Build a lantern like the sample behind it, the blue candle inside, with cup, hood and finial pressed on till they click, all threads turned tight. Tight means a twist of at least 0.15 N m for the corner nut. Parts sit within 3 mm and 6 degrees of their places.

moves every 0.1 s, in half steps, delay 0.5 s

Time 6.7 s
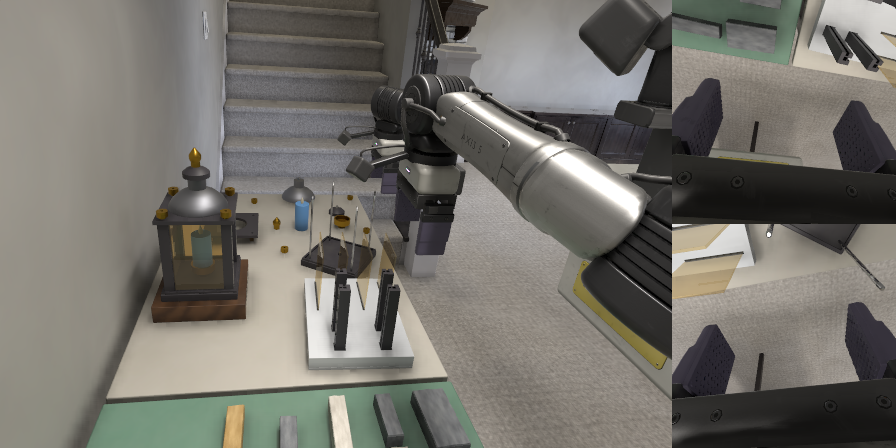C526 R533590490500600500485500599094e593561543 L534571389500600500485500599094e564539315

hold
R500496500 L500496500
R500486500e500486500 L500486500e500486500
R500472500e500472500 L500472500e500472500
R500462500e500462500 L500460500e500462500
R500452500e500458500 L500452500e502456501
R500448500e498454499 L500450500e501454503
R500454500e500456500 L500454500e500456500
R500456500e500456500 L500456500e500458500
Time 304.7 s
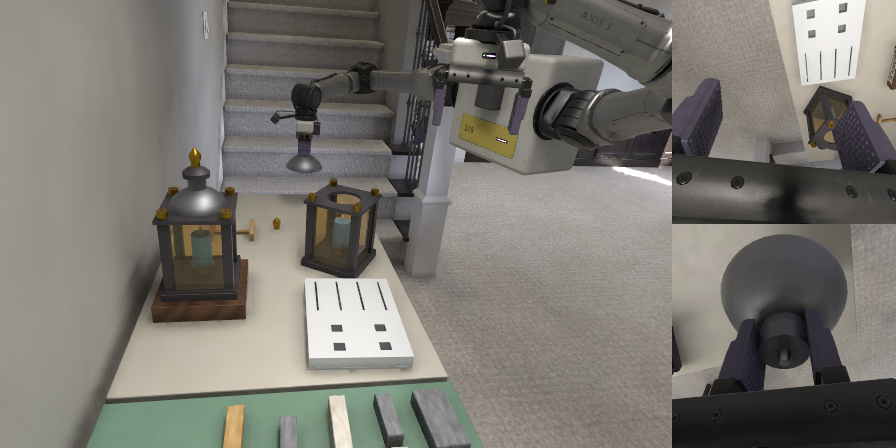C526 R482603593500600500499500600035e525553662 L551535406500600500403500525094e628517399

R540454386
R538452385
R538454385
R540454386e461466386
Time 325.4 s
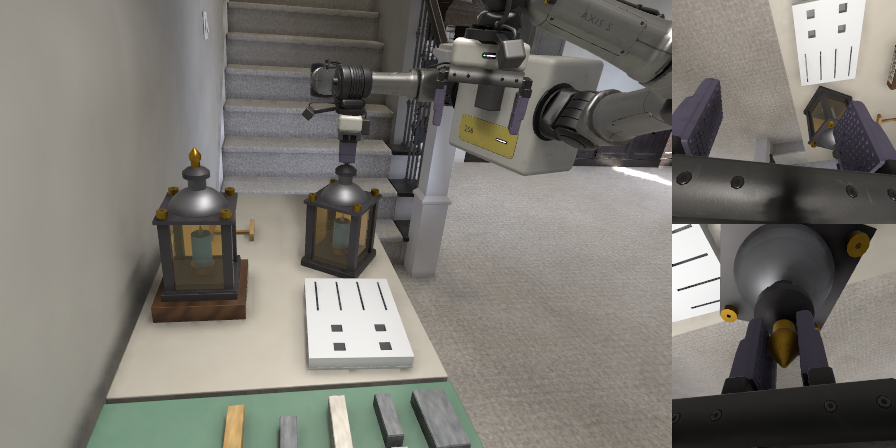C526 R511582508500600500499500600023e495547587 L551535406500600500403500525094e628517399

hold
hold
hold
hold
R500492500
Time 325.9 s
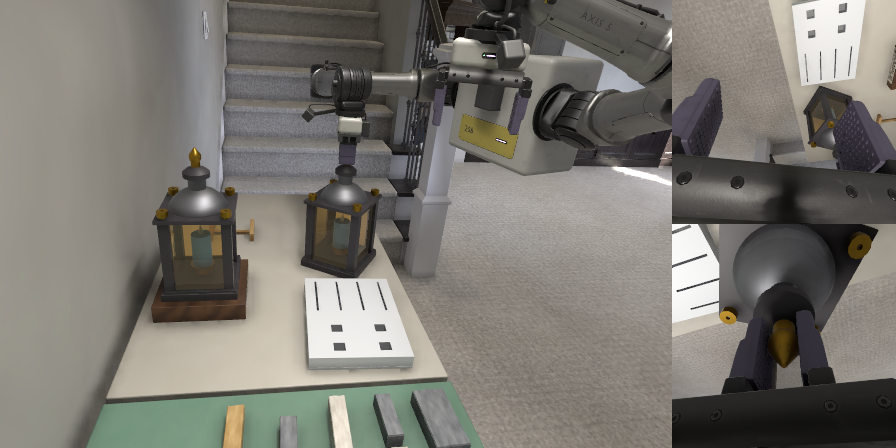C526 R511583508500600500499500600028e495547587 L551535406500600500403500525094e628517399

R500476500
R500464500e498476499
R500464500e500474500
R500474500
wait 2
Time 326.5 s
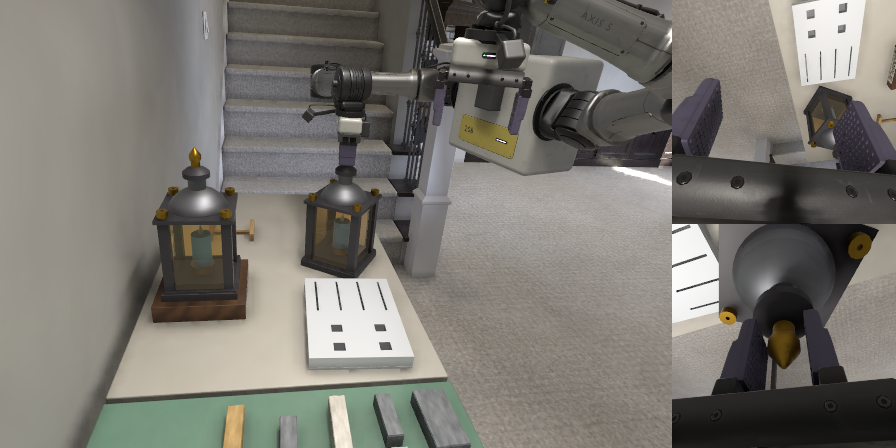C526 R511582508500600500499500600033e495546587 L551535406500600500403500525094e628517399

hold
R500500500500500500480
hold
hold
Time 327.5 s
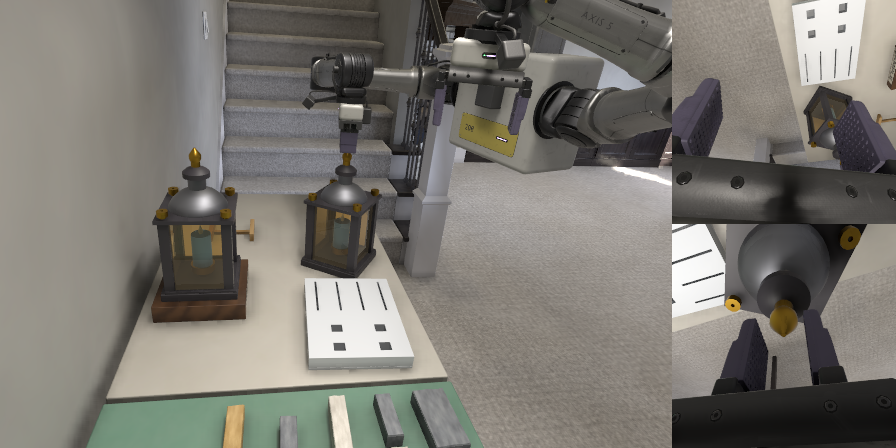C526 R511575508500600500499500600024e495542587 L551535406500600500403500525094e628516399

R500510500
R502516501
R504520502
R505524502500500500497
R505530502501500498507
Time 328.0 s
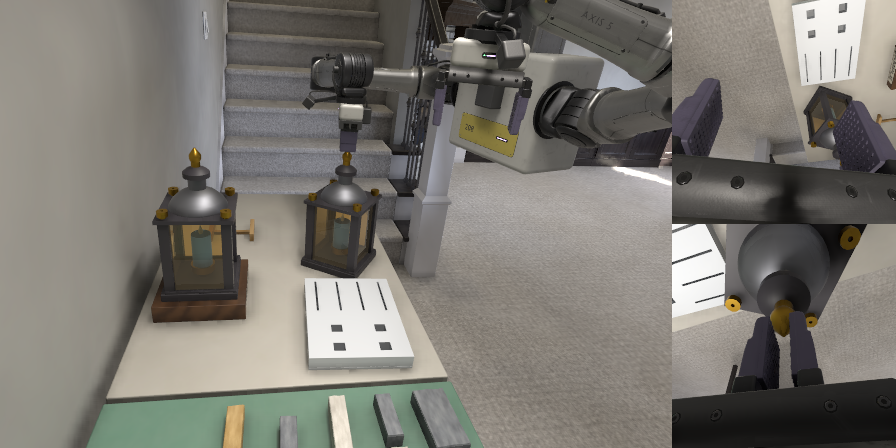C526 R511575508500600500499500600013e495542587 L551535406500600500403500525094e628516399

R507532503
hold
hold
hold
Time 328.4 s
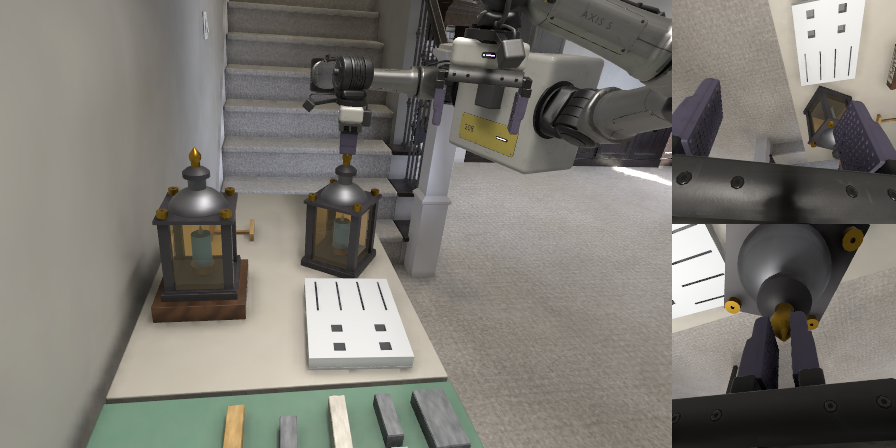C526 R511577508500600500499500600015e495543587 L551535406500600500403500525094e628516399

hold
hold
R505522502
R504512502503500499510
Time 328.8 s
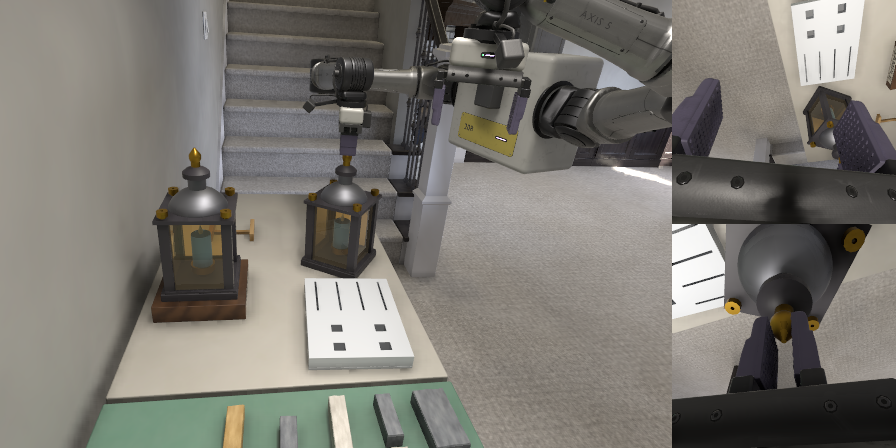C526 R511577508500600499499501600015e495543587 L551535405500600500403500525094e628516399

R502504501503500499508
R502494501501500498513
R500470500
R501452503500500500535
R520444509
R544444519500500500540e503452508
R569460531500500500540e503456512
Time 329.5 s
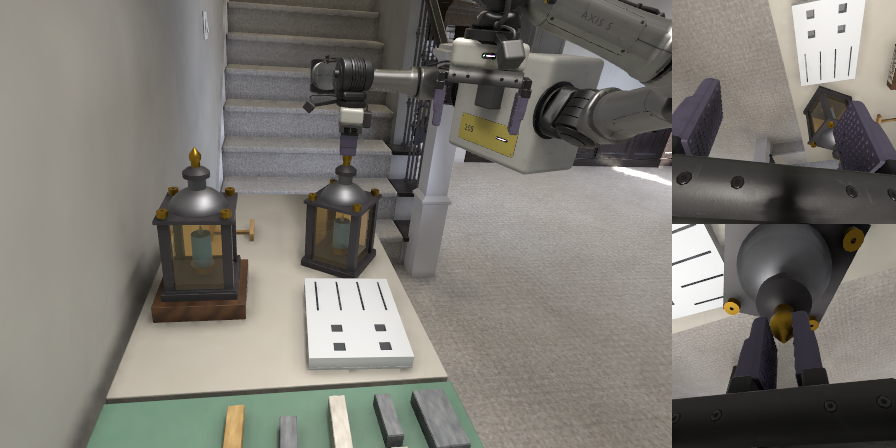C526 R512578508500600500499500600025e495543587 L552535406500600500403500525094e628516399

R586478538500500500540e503472508
R589488537500500500537e501480507
R576492531500500500534e503484499
R557494525
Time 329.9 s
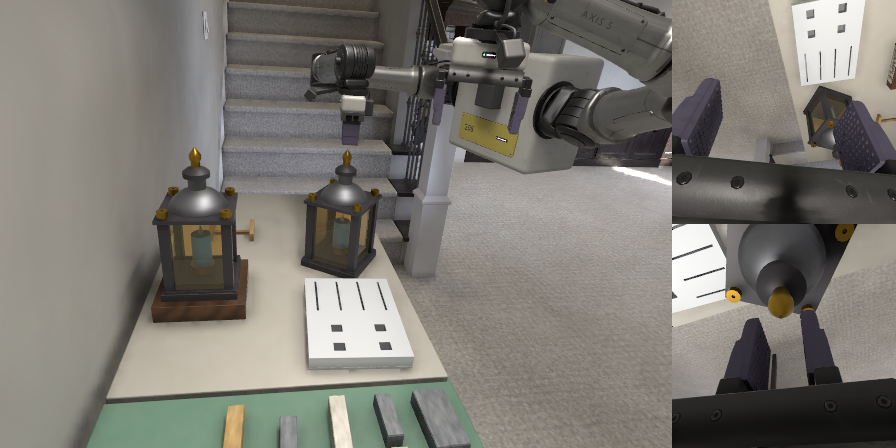C526 R514567509500600500499500600038e495536588 L551535406500600500403500525094e628517399

R538496517501500498500
R520498509
hold
hold
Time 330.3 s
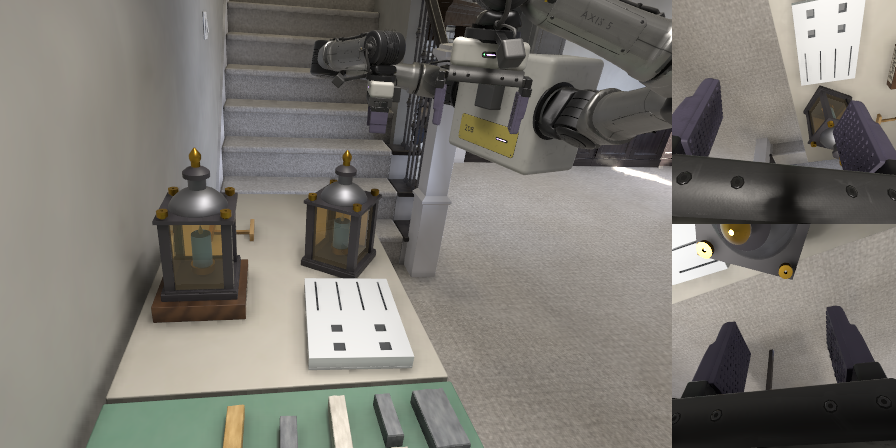C526 R532562517499600500499500600074e496531589 L551535406500600500403500525094e628517399

hold
hold
hold
hold
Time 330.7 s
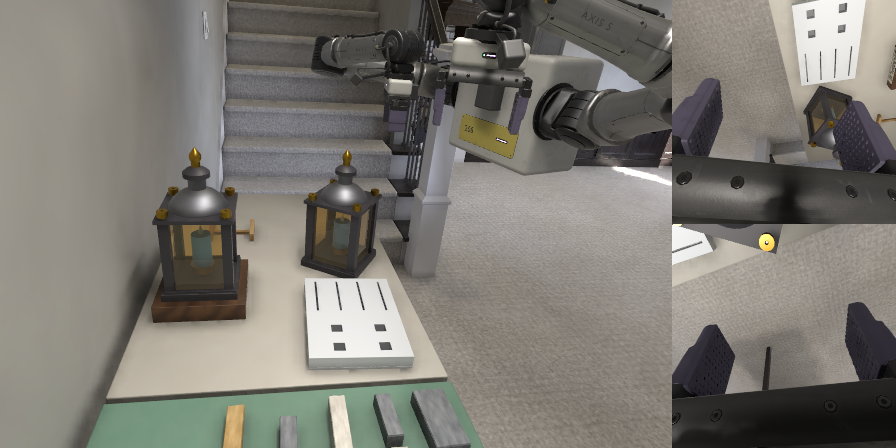C526 R539562520500600500499500600094e496530588 L551535406500600500403500525094e628517399

hold
hold
hold
hold
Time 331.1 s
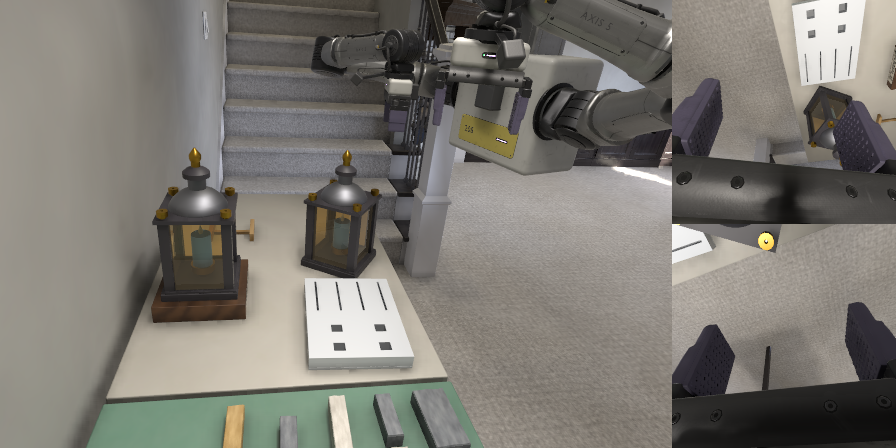C526 R539562520500600500499500600094e496530588 L551535406500600500403500525094e628517399

hold
hold
hold
hold
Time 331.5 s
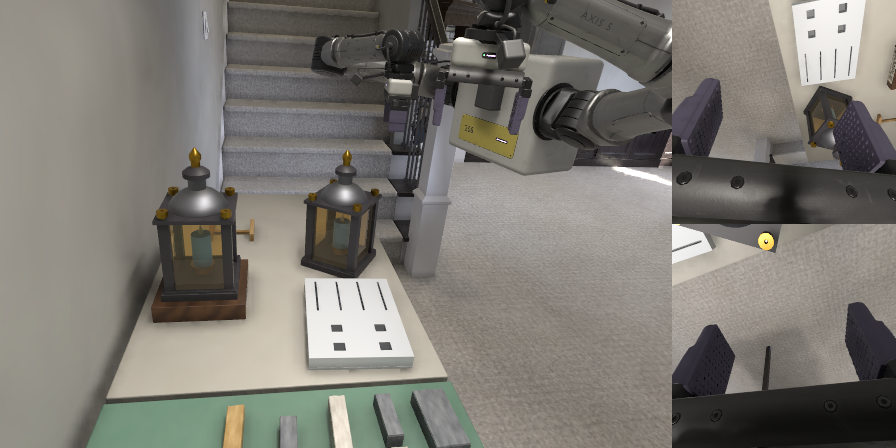C526 R539562520500600500499500600094e496530588 L551535406500600500403500525094e628517399

done
